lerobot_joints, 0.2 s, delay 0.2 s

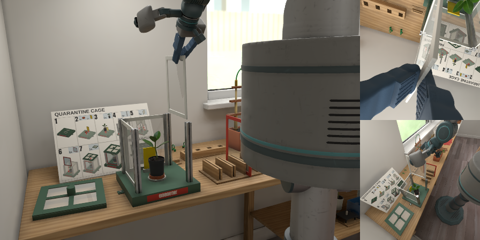R joints -47 27 139 32 -26 -12, 412 325 470, 57 27 -78, -43 90 0, 3. Torso joints 508. Base. Camera -646 294 477, 98 3 -21, 2 -100 -3
{"j1.pos": -47.1, "j2.pos": 27.0, "j3.pos": 138.8, "j4.pos": 31.7, "j5.pos": -26.4, "j6.pos": -11.6, "grip.pos": 3, "t1.pos": 507.9, "forward.pos": 0.0, "left.pos": 0.0, "turn_left.pos": 0.0}

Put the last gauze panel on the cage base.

{"j1.pos": -47.2, "j2.pos": 28.5, "j3.pos": 138.6, "j4.pos": 30.6, "j5.pos": -27.5, "j6.pos": -10.3, "grip.pos": 0, "t1.pos": 507.9, "forward.pos": 0.0, "left.pos": 0.0, "turn_left.pos": 0.0}
